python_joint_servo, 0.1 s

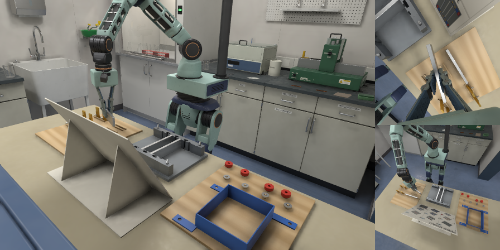R joints 37 43 44 102 -38 51 -47, 528 -40 129, 0 0 -100, 95 -31 1, 9. Torso joints 438. Base. Camera 1093 862 521, -71 -58 -40, -64 77 3
arm.servo_j([0.647, 0.752, 0.774, 1.780, -0.669, 0.887, -0.819])
arm.gripper.move(0.009)
torso.move(0.438)
base.move(0.000, 0.000, 0.000)

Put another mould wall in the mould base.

arm.servo_j([0.517, 0.689, 0.706, 1.837, -0.597, 0.836, -0.461])
arm.gripper.move(0.000)
